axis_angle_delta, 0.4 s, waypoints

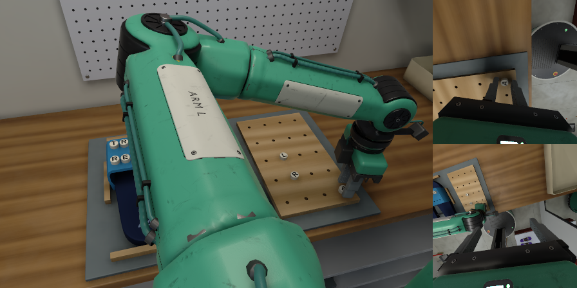R 489 -187 399, 0 0 -100, 0 -100 0, 110. L 458 -42 41, 0 1 -100, -98 21 1, 28. Camera 75 304 565, 71 -13 -69, -15 -99 3

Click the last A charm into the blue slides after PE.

right position: 0.0 0.1 0.0; rotation: -0.66 -0.75 -0.06 0.1
left position: 0.0 0.1 -0.5; rotation: -0.55 -0.37 -0.75 0.7
